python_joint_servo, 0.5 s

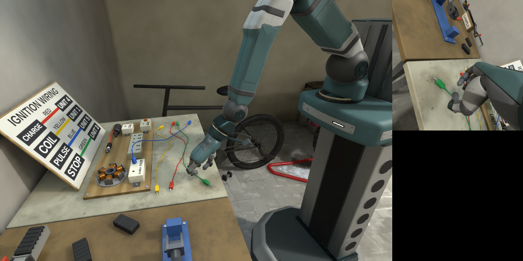R joints 1 41 123 -24 -25, 565 -12 854, 9 -26 -96, 95 32 0, 11, tips 17 28 107, 17 66 108, 6 44 74. Torso joints 672. Base. Camera 727 556 1327, -24 -85 -47, -96 29 -5
arm.servo_j([0.023, 0.711, 2.150, -0.413, -0.444])
arm.gripper.move(0.011)
arm.move_thumb(0.017, 0.028, 0.107)
arm.move_index(0.017, 0.066, 0.108)
arm.move_middle(0.006, 0.044, 0.074)
torso.move(0.672)
base.move(0.000, 0.000, 0.000)

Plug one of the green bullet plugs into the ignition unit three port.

arm.servo_j([0.003, 0.727, 2.156, -0.435, -0.446])
arm.gripper.move(0.012)
arm.move_index(0.017, 0.065, 0.108)
